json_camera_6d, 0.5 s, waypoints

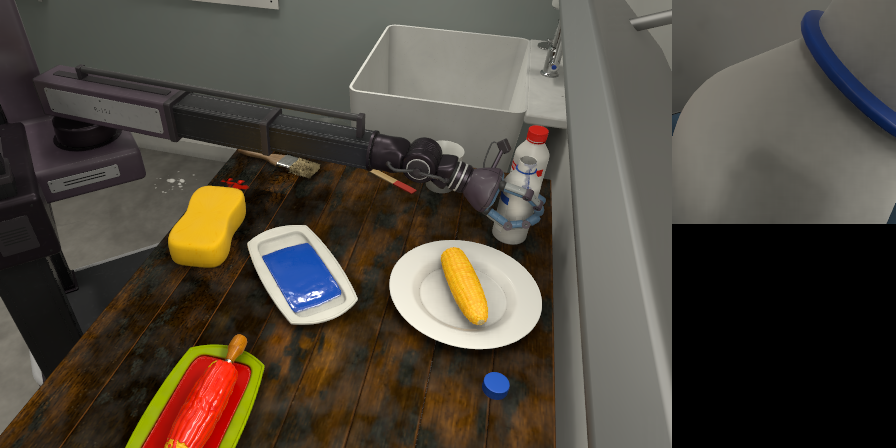R 394 -23 1075, 90 42 -7, -33 57 -75, 28, tips 0 -43 146, 7 7 139, -8 11 141. Camera 741, 1 -78 -63
{"arm": {"position": [0.394, -0.023, 1.075], "rotation": [0.272, -0.703, -0.657, -0.329, 0.574, -0.750], "gripper": 0.028, "thumb": [0.000, -0.043, 0.146], "index": [0.007, 0.007, 0.139], "middle": [-0.008, 0.011, 0.141]}}

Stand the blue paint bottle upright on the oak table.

{"arm": {"position": [0.393, -0.024, 1.077], "rotation": [0.277, -0.706, -0.651, -0.327, 0.568, -0.755], "gripper": 0.085, "thumb": [0.000, -0.061, 0.147], "index": [0.047, 0.027, 0.146], "middle": [-0.045, 0.026, 0.146]}}
